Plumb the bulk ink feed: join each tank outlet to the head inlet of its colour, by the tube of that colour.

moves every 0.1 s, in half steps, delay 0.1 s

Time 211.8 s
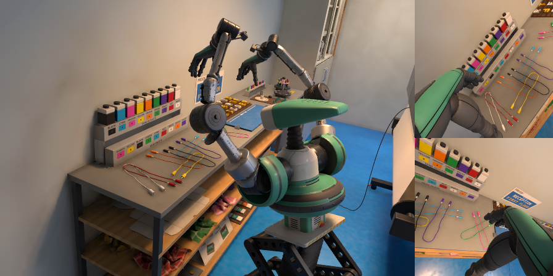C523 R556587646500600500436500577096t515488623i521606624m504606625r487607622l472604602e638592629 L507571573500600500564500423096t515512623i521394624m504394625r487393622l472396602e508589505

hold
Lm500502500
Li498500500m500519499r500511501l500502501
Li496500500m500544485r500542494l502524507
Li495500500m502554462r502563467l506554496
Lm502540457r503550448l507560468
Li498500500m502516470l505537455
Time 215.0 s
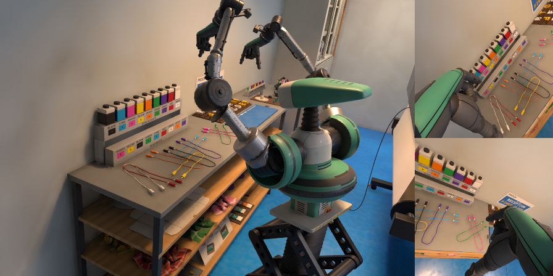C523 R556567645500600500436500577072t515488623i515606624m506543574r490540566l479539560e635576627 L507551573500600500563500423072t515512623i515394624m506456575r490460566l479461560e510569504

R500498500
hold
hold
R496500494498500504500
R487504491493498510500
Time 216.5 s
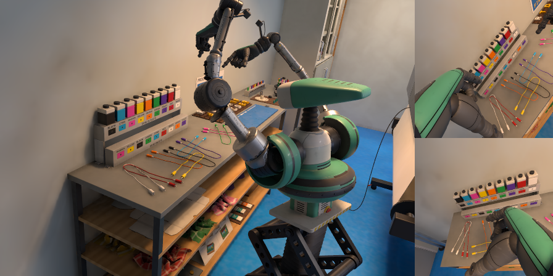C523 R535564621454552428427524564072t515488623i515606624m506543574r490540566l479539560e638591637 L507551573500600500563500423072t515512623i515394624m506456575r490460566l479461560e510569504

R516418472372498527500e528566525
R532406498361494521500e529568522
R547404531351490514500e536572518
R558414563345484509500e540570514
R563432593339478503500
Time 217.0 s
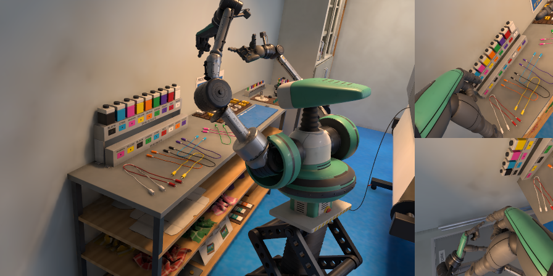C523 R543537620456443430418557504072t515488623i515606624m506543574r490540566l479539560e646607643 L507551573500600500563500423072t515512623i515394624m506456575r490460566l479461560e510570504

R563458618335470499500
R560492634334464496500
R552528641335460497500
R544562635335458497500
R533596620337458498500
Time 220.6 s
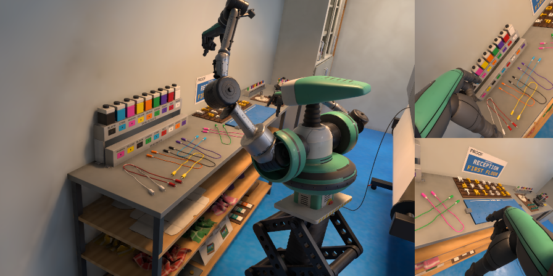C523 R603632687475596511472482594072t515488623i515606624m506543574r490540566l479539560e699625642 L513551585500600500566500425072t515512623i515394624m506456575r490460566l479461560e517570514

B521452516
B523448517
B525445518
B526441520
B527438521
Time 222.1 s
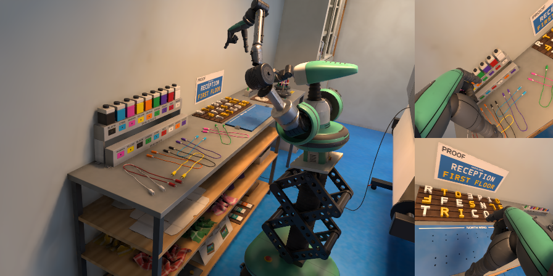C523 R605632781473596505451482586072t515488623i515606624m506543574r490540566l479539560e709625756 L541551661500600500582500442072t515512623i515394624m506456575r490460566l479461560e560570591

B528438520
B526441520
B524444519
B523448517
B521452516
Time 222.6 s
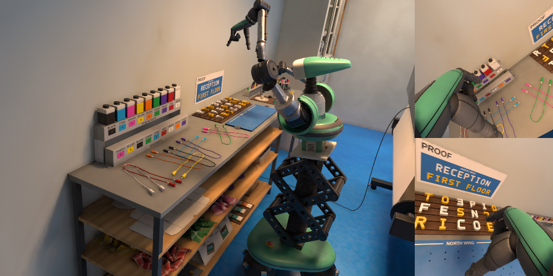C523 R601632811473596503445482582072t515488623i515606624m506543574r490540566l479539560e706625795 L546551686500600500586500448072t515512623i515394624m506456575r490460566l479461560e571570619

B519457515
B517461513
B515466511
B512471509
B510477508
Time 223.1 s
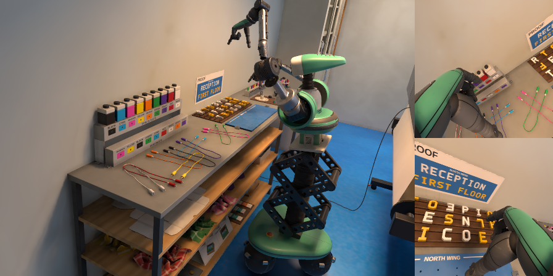C523 R597632831473596501441483579072t515488623i515606624m506543574r490540566l479539560e703625821 L548551704500600500588499452072t515512623i515394624m506456575r490460566l479461560e577570639

B508483506
B505488504
hold
hold
hold
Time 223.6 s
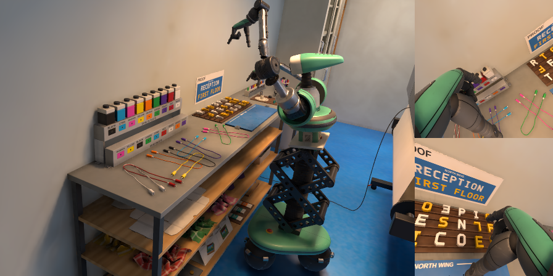C523 R596632837473596501440483578072t515488623i515606624m506543574r490540566l479539560e701625831 L549551709500600500589499454072t515512623i515394624m506456575r490460566l479461560e579570646

hold
hold
hold
hold
hold
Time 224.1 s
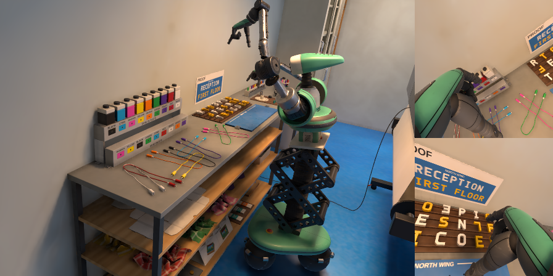C523 R596632837473596501440482578072t515488623i515606624m506543574r490540566l479539560e701625831 L549551709500600500589500454072t515512623i515394624m506456575r490460566l479461560e579570646

hold
hold
hold
Rt500503501i500497501 L493510496500496500500t500497501i500503501
Rt500509502i500492502 L485524490503492499500t500491502i500508502
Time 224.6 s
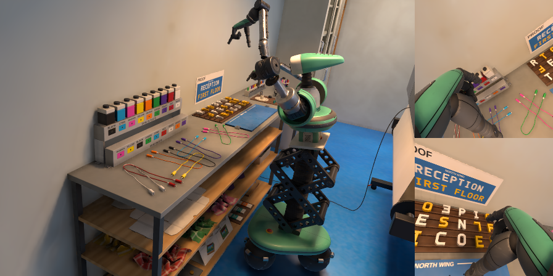C523 R596632837473596501440482578072t515488623i515605624m506543574r490540566l479539560e701625831 L549551709500600500589500454072t515512623i515395624m506456575r490460566l479461560e579570646

Rt500511501i500489501 L469548477505484498500t500489501i500511501
Rt500512500i500488499 L457568469506478496500t500488500i500512499
Rt500509497i500489493 L448580465508474497500t500491497i500511493
Rt500509492i500488486 L447584464508474497500t500491492i500512486
Rt500512484i500488484 L447586464508474497500t500488484i500512484e492554444
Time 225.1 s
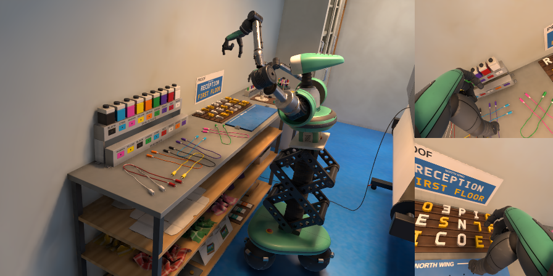C523 R596632837473596501440482578045t515505623i515586621m506543574r490540566l479539560e701625831 L538567702502600506596500471045t515495623i515414621m506456575r490460566l479461560e574579636

Rt500510485i501490489 L448586465508472497500t500490485i501510489e499552445
Rt501510490i502490496 L449586463510472498500t501490490i502510496e500552451
Rt501511496i501494499 L449586463510472498500t501489496i501506499e500554455
Rt501508499i500495500 L448588465509472500500t501492499i500505500e503554459
Rt500502500i500496500 L448586465509472500500t500498500i500504500e508546462
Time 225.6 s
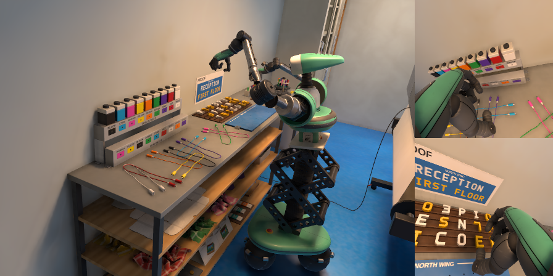C523 R596632837473596501440482578020t517522607i517570607m506543574r490540566l479539560e701625831 L524590693501599515600500496020t517478607i517430607m506456575r490460566l479461560e573594623

L450588466509472500500
Rt500499500 L452588467508472502500t500501500
Rt501503500 L452590467508472502500t500497500
Rt501504500 L452590467508472502500t501496500
Rt500502499i500497499l500500499 L452588467508472502500t500498499i500503499m500500499
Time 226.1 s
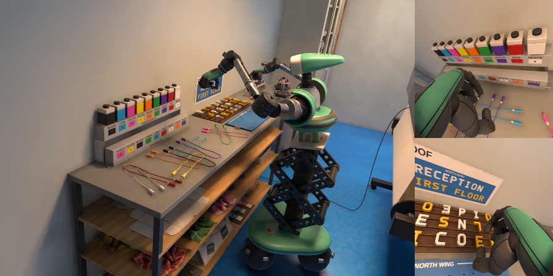C523 R596632837473596501440482578016t517524607i517567608m506543574r490540566l479539560e701625831 L511614684496597522598500522016t517476607i517433608m506456575r490460566l479461560e575606614

Rt500508497i501490497m500500498r500501498l500500498 L454590467507472504500t501492497i502510496m500500497r500499498l500500498
Rt500501499i500498499m500500501r500501500l501500500 L454590467509472505500t500499499i500502499m500501500r500499500l500500499
Rt500500501i499503501 L456592468509472505500t500500501i499497502m500500501
Ri499505502r500500501l500500501 L457592469509472505500r500500501l500500501
L459594470506472505500
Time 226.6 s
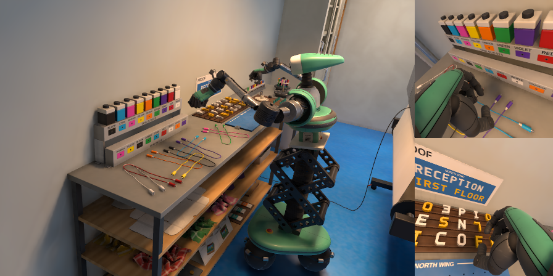C523 R596632837473596501440482578011t517528606i518565607m506543574r490541566l479539559e701625831 L498638676486595527589500546011t517472606i517435607m506457574r490459566l478461559e578614609

L461594471506472505500i500499500
L462594474508472506500e495510502
L465594476506474505500e492506507
L471592478504478505500
L479584485503486504500
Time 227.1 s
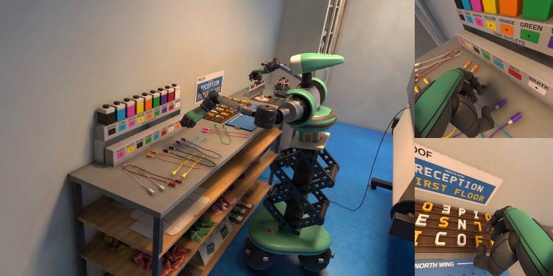C523 R596632837473596501440482578012t517528607i517566608m506543575r490541566l478539560e702625831 L487663669475593528575500566013t517472607i517433608m506456574r490459566l478461560e578618609

L485570490
L492546494
L499528497
L500512500
hold
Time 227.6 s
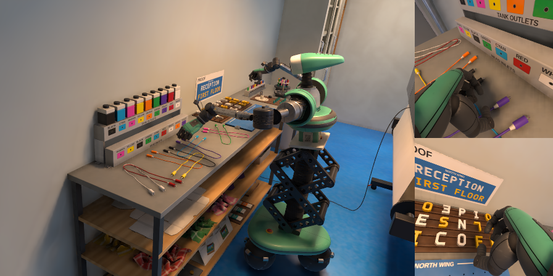C523 R596632837473596501440482578012t517528607i517566608m506543575r490541566l478539560e702625831 L484677667473592528572500569013t517472607i517433608m506456574r490459566l478461560e576621611

hold
hold
L495508506t500498499i500502499
L489520512502502501500t501496498i501504498m500500498r500500498l501500499
L484532519t500499499i500501499m500500501r500501500l501500500
L481538520502502501500t500497499i500503499m500500499r500500499l500500499
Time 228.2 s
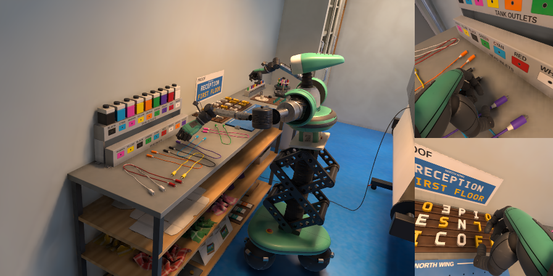C523 R596632837473596501440482578012t517528607i517566608m506543575r490541566l478539560e702625831 L483680668473592529573500569010t517471606i518435607m506456573r490459566l479461559e574621612

L482536518t501495499i501505499m500500497r500500497l500500497e479502523
L486530513t500500501i500501501m500500501r500500501l500500501e483498520
L493518510t500501501m500500502r500500502l500500501
L497510505t500499500i500502500m500500501r500500501l500500501
L500506500t500501500i500501500m500500501r500500501l500500501
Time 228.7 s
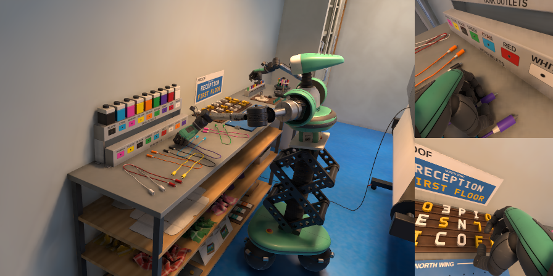C523 R596632837473596501440482578012t517528607i517566608m506543575r490541566l478539560e702625831 L479688673473592530573500568006t518468606i518437607m506457574r490460566l479461559e570621618

Lt500497499i500504499m500500499r500500499l500500499
Lt500501501i500499501m500500501r500500501l500500501
L500498500t500499501i500502501
Li500501500
Lt500497499i500504498m500499499r500500498l501500499
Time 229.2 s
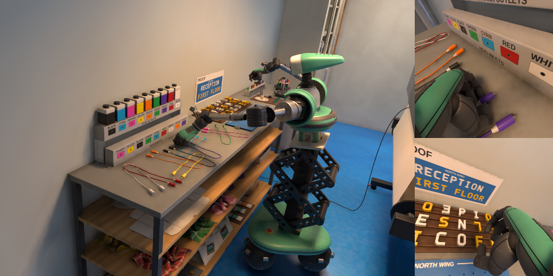C523 R596632837473596501440482578012t517528607i517566608m506543575r490541566l478539560e702625831 L479689673473592529573500568004t518467606i518439608m506457574r490460566l478461560e569622618

Lt500493497i501506497m500500497r500500497l501500497
Lt501493497i502507497m500500497
Lt501493497m500500497r500500497l501500497
L500498500m500500497r500500497
Li500507497m500500497r500500497l501500498
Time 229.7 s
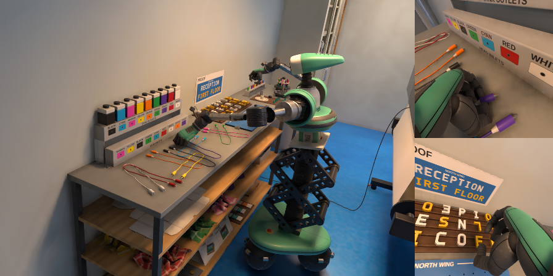C523 R596632837473596501440482578012t517528607i517566608m506543575r490541566l478539560e702625831 L479689673473592529573500568001t517465605i519441607m506457571r490460563l479461557e569622618

Lm500500497r500500497l500500498
Lm500500497l500500498
Lm500500497r499500497l500500498
L500498500t502491496i502509495r499499498l500499498
L502486501t503482490i504517489m500499499l500499499
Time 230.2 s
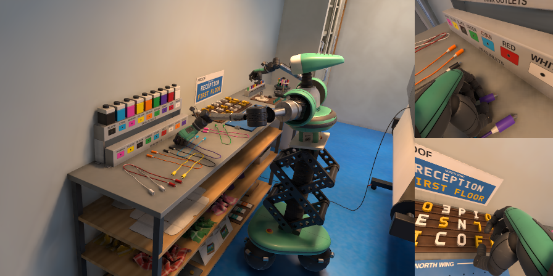C523 R596632837473596501440482578012t517528607i517566608m506543575r490541566l478539560e702625831 L478689673473592529573500568001t517465605i518441608m506457566r490460559l479461553e569622618

L503468504t504474482i506524481m500499499r500498500
L509440509m500499499r500498499l500499499
L519420516t504474482i506525481m500499499
L538414531500496500500l500499499
L554422543500494500500m500500499r500499499l500499499
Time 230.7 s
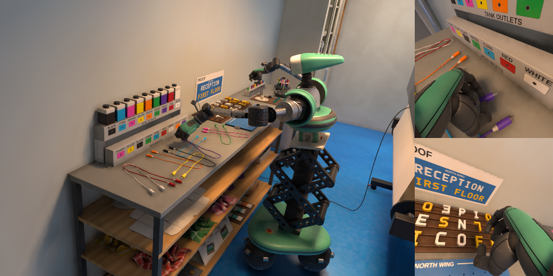C523 R596632837473596501440482578012t517528607i517566608m506543575r490541566l478539560e702625831 L480677675473592530573500568000t517463605i518441608m506455564r490458557l478459552e571620616

L568440557500494500500e498480504
L576456563500494500500e492480512
L580472568501492498500e485480521
L584484570501492498500
L584490572501494498500
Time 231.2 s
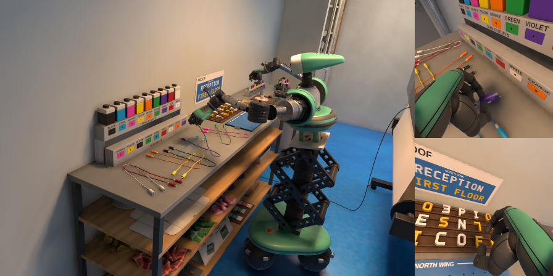C523 R596632836473596501440482578012t517528607i517566608m506543575r490541566l478539560e702624830 L498663689470591528569500572000t517463606i518441608m506455563r490457556l478458551e570615618

L587498571499494497500
L587500571500492500500
L587502571500492500500e466484561
L587502571501494498500e468480571
L588502570499494497500e469486578
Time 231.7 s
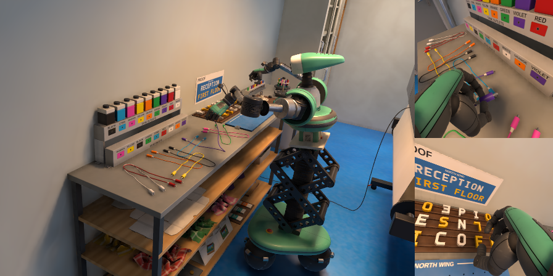C523 R596632836473596501440482578012t517528607i517566608m506543575r490541566l478539560e702625831 L521661707468591526564500577000t517463606i518441608m506455563r490457556l478458551e562612630

L588500570500492500500e472486587
L586502564500492500500e476492591
L567498554501494498500e487484579
L535500536501494498500e496478556
L477500506501492498500e502484510
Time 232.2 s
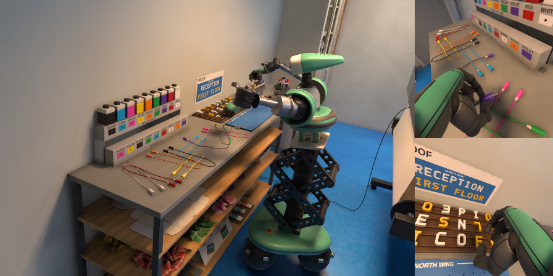C523 R596632837473596501440482578012t517528607i517566608m506543575r490541566l478539560e701625831 L542661724467591524559500581000t517463606i518441608m506455563r490457556l478458551e556609652

L426502478500492500500e504500471
L398502462500494500500e507506456
L397504461500494500500e507506461
L397508465500494500500e505508473
L398520471500494500500e502510483
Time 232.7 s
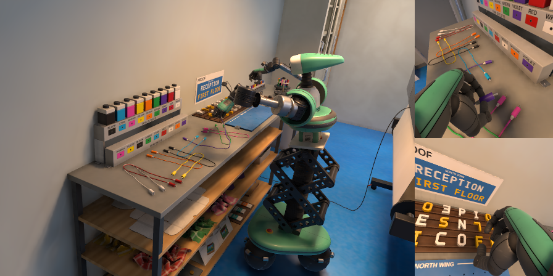C523 R596632836473596501440482578012t517528607i517566608m506543575r490541566l478539560e702625831 L525662720466591522554500584000t517463606i518441608m506455563r490457556l478458551e557607648

L402534477501496503500i507526479e497520496
L410548483501496503500e494532504
L430554491
L453552501
L473540504
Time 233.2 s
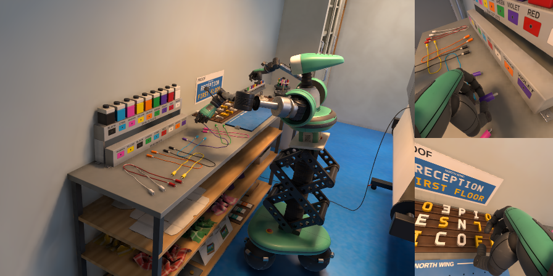C523 R596632837473596501440482578012t517528607i517566608m506543575r490541566l478539560e701625831 L501672714465591521550500587000t517463606i518441608m506455563r490457556l478458551e556613647

L487526504
L495512502
hold
hold
hold
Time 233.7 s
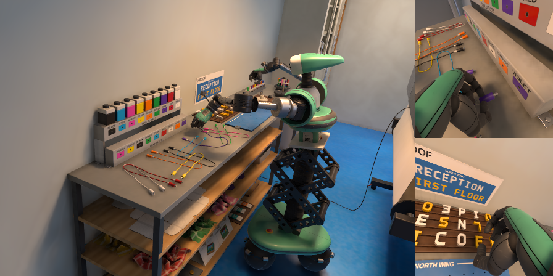C523 R596632837473596501440482578012t517528607i517566608m506543575r490541566l478539560e701625831 L497678715464591521550500587000t517463606i518441608m506455563r490457556l478458551e555616649

L493500505496500494500
L483502511494500490500
L474502520493500487500
L470502523495498488500
L473500518496500494500
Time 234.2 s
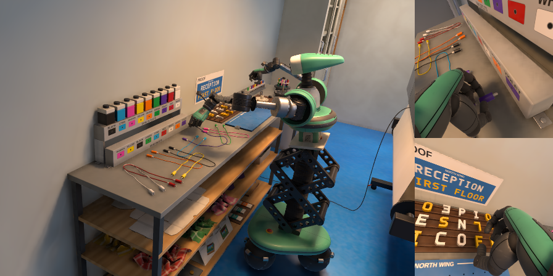C523 R596632837473596501440482578012t517528607i517566608m506543575r490541566l478539560e701625831 L493679718471594517550500587000t517463606i518441608m506455563r490457556l478458551e554617655

L478500511
L483498507500500500500
L487498507
L490498506
L493500505
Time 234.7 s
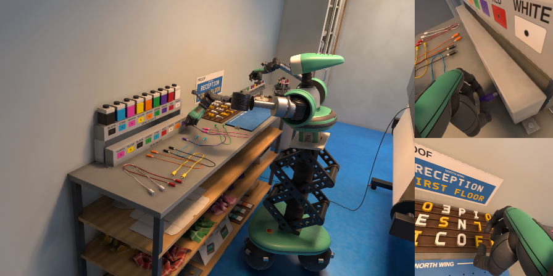C523 R596632837473596501440482578012t517528607i517566608m506543575r490541566l478539560e701625831 L488679721473595516550499587000t517463606i518441608m506455563r490457556l478458551e554618661

L494500504
L493500505499498502500
L489498508501492503500e500496522
L487500512503488504500
L490498511503490504500
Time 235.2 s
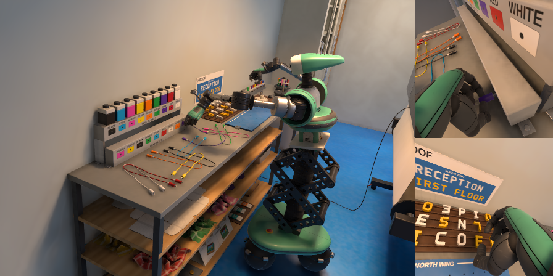C523 R596632836473596501440482578012t517528607i517566608m506543575r490541566l478539560e701625831 L487679722472595515546500589000t516463605i518441608m506455563r490457556l478458551e554618664

L492500507501496503500t507476483
hold
L493498505
hold
L489498508500498500500
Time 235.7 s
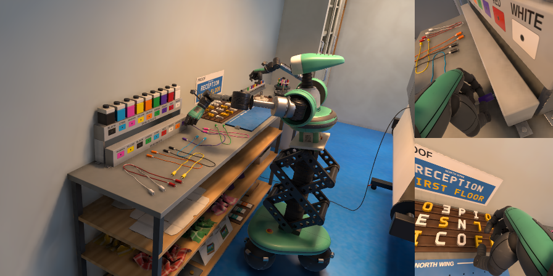C523 R596632836473596501440482578012t517528607i517566608m506543575r490541566l478539560e701625831 L487679722470594515543500590000t517463605i518441608m506455563r490457556l478458551e554618666

L484498510499496497500
L481498511499494497500t505475481i506526480
L480500512500494500500
hold
hold
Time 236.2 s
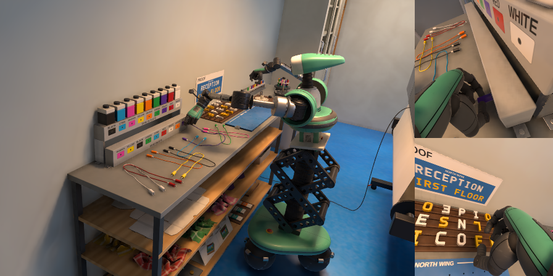C523 R597631836473596501440482578012t517528607i517566608m506543575r490541566l478539560e701625831 L486679723470595513539500592000t514462605i518440608m506455563r490457556l478458551e554619669

hold
L490500506
hold
L498500499500508500500
L506500492500516500500
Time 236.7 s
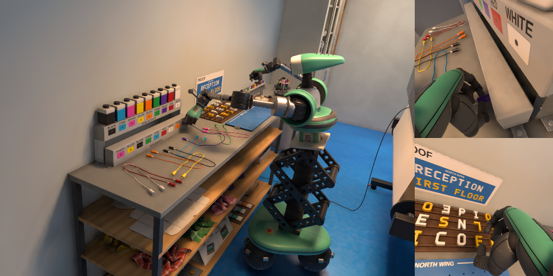C523 R597632836473596501440482578012t517528607i517566608m506543575r490541566l478539560e701625831 L485679723470594513539500592000t514462605i518440608m506455563r490457556l478458551e554619670

L508500493
hold
hold
Lt504479486i505522485
L501498498t501491495i501510495
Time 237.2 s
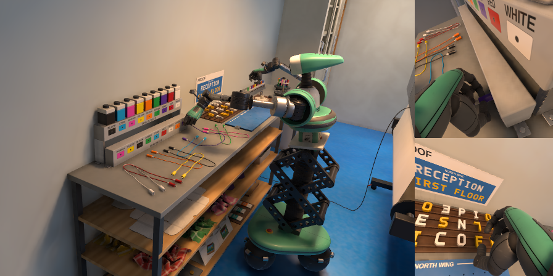C523 R596632837473596501440482578012t517528607i517566608m506543575r490541566l478539560e701625831 L486679723471594515546500589000t516462605i519441608m506455563r490457556l478458551e554618666

Lt500501500i500500501
L501500498500500500500t500501500i500499500
Lt500501500i500498500
Lt500501499i500498499
Lt500505501i500495499m500500501r500500501l500500501
Lt500509502i499493499m500501505r500501502l500502504
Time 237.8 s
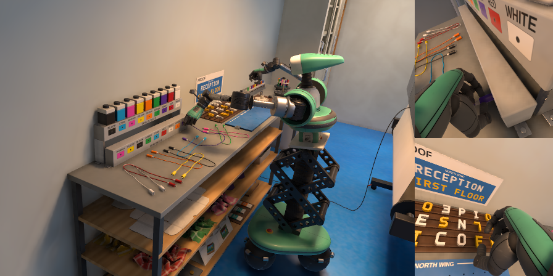C523 R596632837473596501440482578012t517528607i517566608m506543575r490541566l478539560e701625831 L486679722471595515546500589003t516465606i518439608m506455563r490457556l478458551e554618666

Lt501508502i499496500m500502507r500502506l500501503
Lt501503499m500501507r500501504l501502505
L509496496t501500499m500500506l501500503
L522492489r500500502l500500503
L543480477l500500502
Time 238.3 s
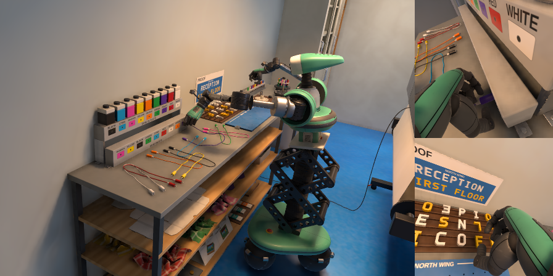C523 R596632837473596501440482578012t517528607i517566608m506543575r490541566l478539560e701625831 L486679722471595515546500589013t517473606i517433608m506457572r490459561l478460556e554618665

L559468467500502500500m500500501r500500502e505474442
L559450467497510501500r500500502l501500501
L550434472493520501500r500500502l501500501
L540422478490528502500
L533418483489532503500r500501501l500501501
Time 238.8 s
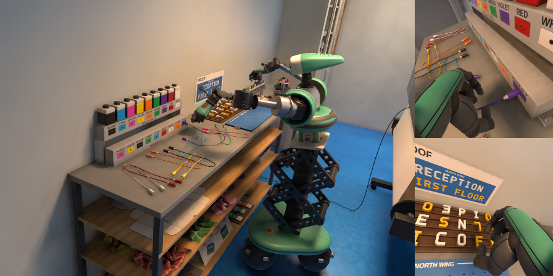C523 R596632836473596501440482578012t517528607i517566608m506543575r490541566l478539560e701625831 L499669715471594515552502585013t517473606i517433608m506457574r490459564l479460559e556612651

L532418485491532504500r500501501e520466447
L531422482491532504500e524468449
L528434485493528505500
L524446488495522504500
L515464492496514503500
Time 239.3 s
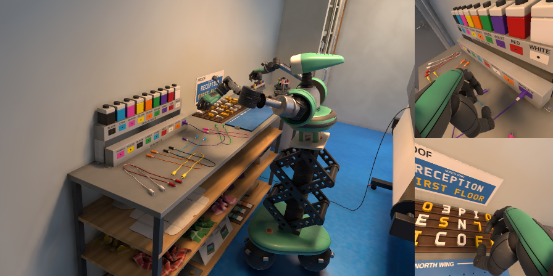C523 R596632837473596501440482578012t517528607i517566608m506543575r490541566l478539560e702625831 L508648711471594516573511567013t517473606i517433608m506457574r490460566l479461560e561604637

L509478496497508501500
L504490497497504501500
hold
hold
hold
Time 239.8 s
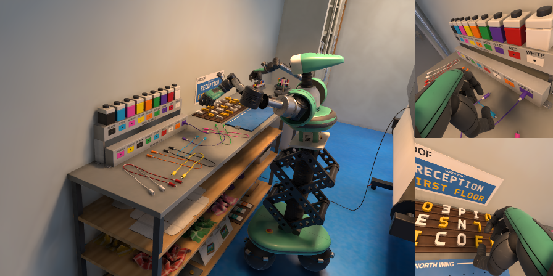C523 R596632837473596501440482578012t517528607i517566608m506543575r490541566l478539560e702625831 L510643709471594516578514561013t517473606i517433608m506457574r490460566l479461560e563603633

B500502500
B500510500
B500523499
B500536498
B500546498
B500553498
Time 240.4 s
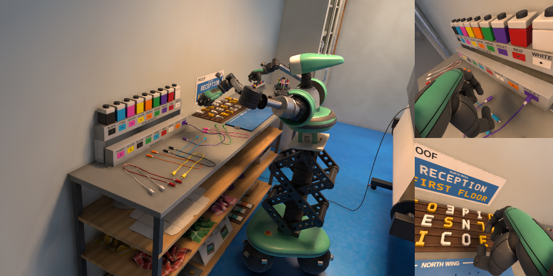C523 R593632830473596500440483578012t517528607i517566608m506543575r490541566l478539560e698625823 L507642703470594515578515561013t517473606i517433608m506457574r490460566l479461560e558603626

B500557498
B500558497
B500556497
B500552498
B500545499
